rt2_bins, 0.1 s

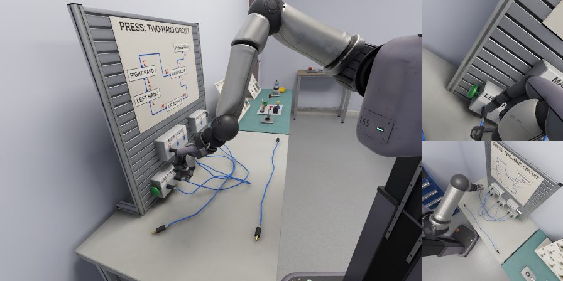R 563 -76 146, 25 15 -96, 83 -53 14, 13, tips 12 21 105, 13 57 105, 6 37 63, -8 34 55. Base. Camera 437 380 479, 6 -90 -44, -100 -3 -8

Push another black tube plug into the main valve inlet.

0 134 136 114 141 124 114 213 128 128 128 128 128 128 128 128 128 128 128 128 128 128 128
